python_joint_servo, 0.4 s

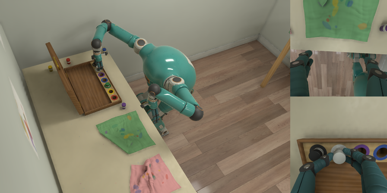R joints 121 89 -64 117 107 -99 -34, 467 -261 52, 0 -1 -100, -5 100 -1, 22, tips 0 -20 145, 12 18 146, -12 20 147. L joints -54 105 125 121 -59 110 -41, 343 353 142, 0 0 -100, 0 -100 0, 126, tips 0 75 145, 12 -74 147, -12 -74 147. Torso joints 241. Base. Camera 940 1166 1554, -35 -52 -78, -88 47 8
right.servo_j([2.107, 1.550, -1.112, 2.043, 1.868, -1.727, -0.590])
right.gripper.move(0.022)
right.move_thumb(0.000, -0.020, 0.145)
right.move_index(0.012, 0.018, 0.146)
right.move_middle(-0.012, 0.020, 0.147)
left.servo_j([-0.938, 1.838, 2.173, 2.106, -1.033, 1.920, -0.717])
left.gripper.move(0.126)
left.move_thumb(0.000, 0.075, 0.145)
left.move_index(0.012, -0.074, 0.147)
left.move_middle(-0.012, -0.074, 0.147)
torso.move(0.241)
base.move(0.000, 0.000, 0.000)

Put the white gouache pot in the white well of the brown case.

right.servo_j([2.090, 1.552, -1.116, 2.053, 1.856, -1.710, -0.589])
right.gripper.move(0.007)
right.move_thumb(0.000, -0.016, 0.144)
right.move_index(0.012, 0.015, 0.146)
right.move_middle(-0.012, 0.016, 0.146)
